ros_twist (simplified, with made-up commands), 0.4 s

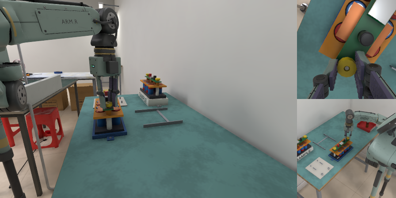R 563 -98 124, 0 0 -100, 87 50 0, 25. Camera 550 -599 284, 29 91 -29, 96 -29 2

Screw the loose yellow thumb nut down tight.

twist: {linear: {x: 0.000, y: -0.001, z: 0.000}, angular: {x: 0.00, y: 0.00, z: -2.11}}
gripper: {position: 0.020}
